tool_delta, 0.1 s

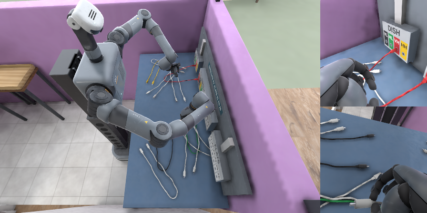R 153 889 428, 26 90 -34, -84 39 38, 0, tips 15 36 107, 24 52 110, 6 45 63, -14 43 56. L 104 847 833, 39 91 -13, -11 -9 -99, 6, tips 18 -31 107, 25 -62 109, 6 -44 75, -13 -40 67. Base. Camera 984, -3 85 53, 100 4 0

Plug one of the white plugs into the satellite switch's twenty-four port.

R500493504506488469501t503507497i499492495m500500500r500500500 L500500500500500500499t500500500i500500500m500500500r500500500 B500500500
